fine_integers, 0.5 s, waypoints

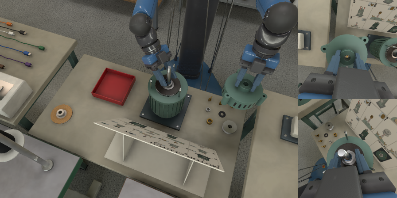R 447 -92 221, 37 52 -77, 81 -58 0, 42. L 485 162 313, 25 -6 -97, -22 -98 0, 39. Base. Camera 938 -45 914, -49 -13 -86, -20 98 -3
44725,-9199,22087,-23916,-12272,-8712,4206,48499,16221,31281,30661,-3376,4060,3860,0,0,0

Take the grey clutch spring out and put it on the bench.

44729,-9188,22093,-23918,-12269,-8712,0,48469,16214,31389,30660,-3376,4073,2859,5,10,1
